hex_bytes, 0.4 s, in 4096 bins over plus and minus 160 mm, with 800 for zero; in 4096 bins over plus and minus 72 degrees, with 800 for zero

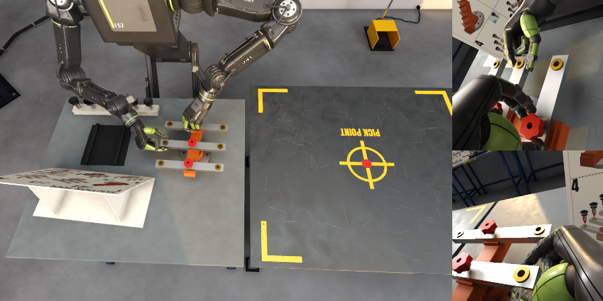R -256 884 479, 84 54 -6, -7 1 -100, 13, tips 16 26 124, 17 65 125, 6 45 63, -10 43 56, -22 42 51. L -140 860 554, 0 100 -1, 77 0 64, 31, tips 15 -24 125, 24 -70 125, 7 -69 125, -10 -40 66, -21 -39 60. Base. Camera 965, -2 89 45, 100 3 0

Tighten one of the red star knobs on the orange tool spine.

800800800800800800FF48008008008008008008008008008008008008008008007FD8058018037FF9E4B737FF8288018008548018007F7802800800800800800800800800800
